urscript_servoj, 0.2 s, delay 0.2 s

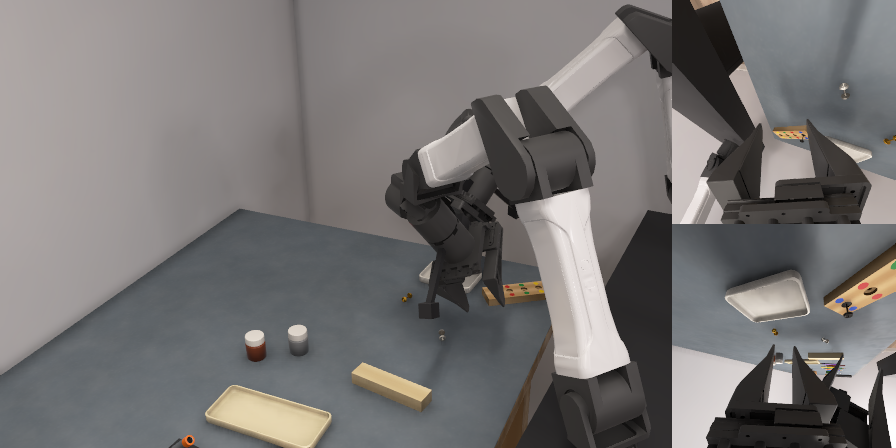R joints 24 14 120 11 64 -32, 413 -87 74, 30 61 -73, -90 43 -1, 24. L joints 34 28 97 54 53 -46, 311 41 71, -32 -51 -80, 91 7 -40, 59. Camera -38 955 703, 50 -74 -45, -84 -54 -5
servoj([0.4123, 0.2430, 2.0957, 0.1837, 1.1139, -0.5622]) # right
rq_move(172) # right
servoj([0.5863, 0.4907, 1.6940, 0.9383, 0.9287, -0.7977]) # left
rq_move(53) # left

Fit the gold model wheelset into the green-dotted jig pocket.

servoj([0.4329, 0.5094, 1.7321, 0.3942, 1.0223, -0.7590]) # right
servoj([0.6083, 0.3944, 1.8095, 0.8668, 0.9331, -1.1867]) # left
rq_move(54) # left
